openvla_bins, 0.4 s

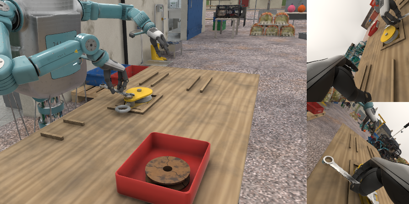R -144 -49 1029, 5 92 38, 78 -28 57, 13, tips 16 32 124, 24 59 126, 6 60 125. L 49 -235 1267, 41 89 19, -40 -1 92, 49, tips 16 -3 124, 15 -90 125, 6 -43 74. Base. Camera 1243, -2 -93 -37

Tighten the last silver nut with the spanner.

113 124 135 129 125 125 0 128 128 128 128 126 127 128 128 128 128 128 128 128 128 128 130 128 128 128 128 128 128 128 128 128 128 128 128
